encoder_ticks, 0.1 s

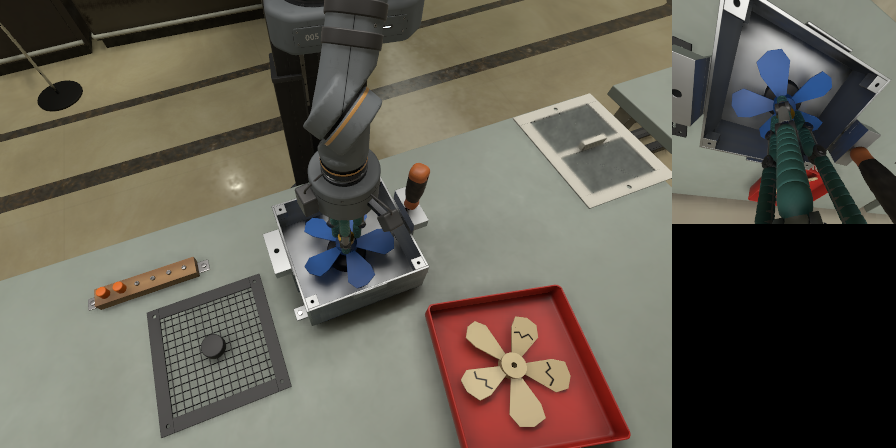R joints -77 101 55 87 -12 44 66, 484 -19 80, 0 0 -100, -98 19 0, 28. Torso joints 875. Base. Camera 807 -63 687, -50 4 -86, 15 99 -4
1168,3199,2674,3042,1917,2546,2801,28,875,0,0,2048

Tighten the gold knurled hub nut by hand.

1156,3211,2672,3033,1914,2559,3133,24,872,0,0,2048
